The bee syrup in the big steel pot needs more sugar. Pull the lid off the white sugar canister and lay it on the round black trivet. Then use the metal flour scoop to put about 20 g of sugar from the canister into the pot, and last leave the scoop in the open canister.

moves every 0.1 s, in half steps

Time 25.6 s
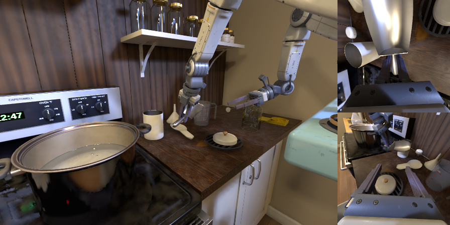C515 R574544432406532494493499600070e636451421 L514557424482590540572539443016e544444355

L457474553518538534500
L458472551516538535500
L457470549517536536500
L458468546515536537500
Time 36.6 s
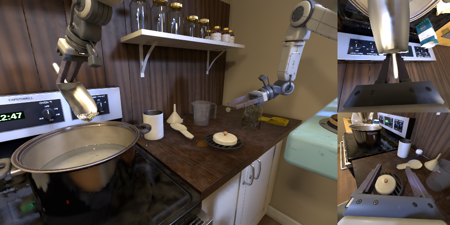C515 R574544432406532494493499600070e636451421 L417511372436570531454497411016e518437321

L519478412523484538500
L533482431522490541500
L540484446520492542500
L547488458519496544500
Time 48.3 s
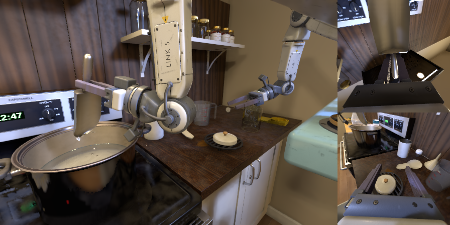C515 R574544432406532494493499600070e636451421 L445508348410479538461500408016e508447322

L456480517488500472500
L450476521485502463500
L451478523483502459500
L451482527482502457500
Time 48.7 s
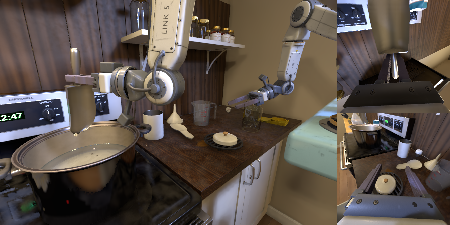C515 R574544432406532494493499600070e636451421 L438505351408498539461500408016e517436318

L456486536482502457500
L470490560482508457500
L486494585482514462500
L507496613482520466500
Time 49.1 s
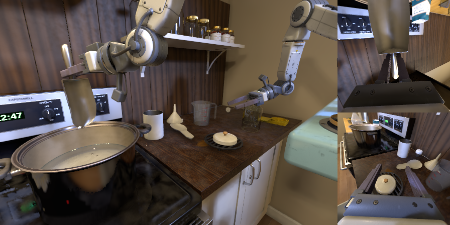C515 R574544432406532494493499600070e636451421 L432503359412522541458500409016e526428315

L523498633485524472500
L539498642488526479500
L548496646492528486500
L557498646495528491500
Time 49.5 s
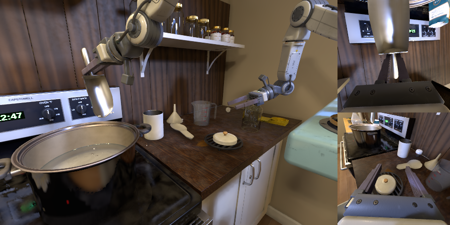C515 R574544432406532494493499600070e636451421 L437502380421536550446500416016e531427320

L563498644498528497500
L571500642499528498500
L574502640500528500500
L576504639501528502500
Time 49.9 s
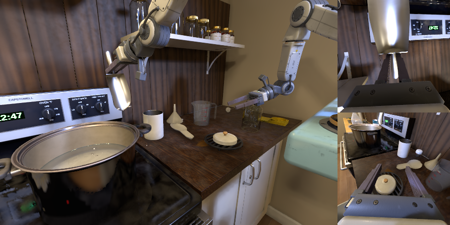C515 R574544432406532494493499600070e636451421 L447502403430538561434500425016e533429328

L575508637502528503500
L575512637505526504500
L574516635505526504500
L574522635505524504500
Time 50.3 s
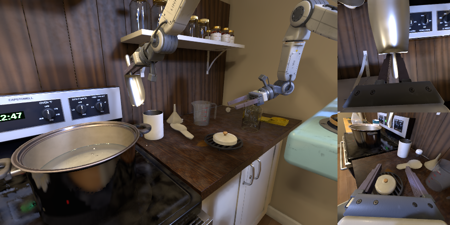C515 R574544432406532494493499600070e636451421 L458504424439536570424499435016e534434337

L572528632505524504500
L565542629505522504500
L555556623505520504500
L543574607504516502500
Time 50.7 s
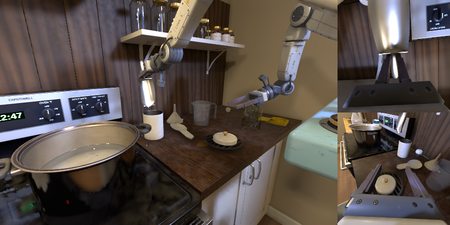C515 R574544432406532494493499600070e636451421 L468510445447533578417499444016e534443348

L535592586504512502500
L524608556
L513620530503504501500
L505624513
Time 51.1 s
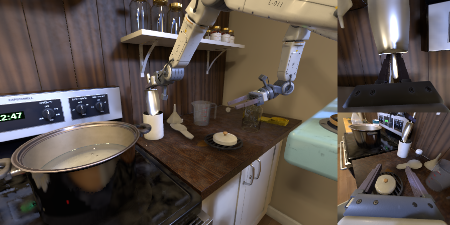C515 R574544432406532494493499600070e636451421 L473526456451531581414499449016e532456358

L503622501
L502608496496500498500
L503592493
L504570491495500496500
